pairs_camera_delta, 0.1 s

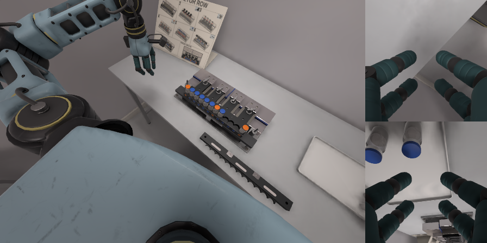R 638 264 369, -27 3 96, -84 48 -24, 30, tips 19 -23 131, 19 23 131, -19 23 131, -19 -23 131. L -141 -216 501, 0 44 90, -7 90 -44, 20, tips 19 18 131, 19 -18 131, -19 -18 131, -19 18 131. Base. Camera 549, 0 -44 -90

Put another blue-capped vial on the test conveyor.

R: position x=+35 y=+26 z=-2 rotation rx=-0.6 ry=+1.0 rz=+0.8 grip=-1 thumb thumb_x=+0 thumb_y=-1 thumb_z=+0 index index_x=+0 index_y=+1 index_z=+0 middle middle_x=+0 middle_y=+0 middle_z=+0 ring ring_x=+0 ring_y=+0 ring_z=+0 | L: position x=+0 y=+0 z=+0 grip=-1 index index_x=+0 index_y=+0 index_z=+1 middle middle_x=+0 middle_y=+0 middle_z=+0 ring ring_x=+0 ring_y=+0 ring_z=+0 | base forward=+0 left=+0 turn_left=+0.0
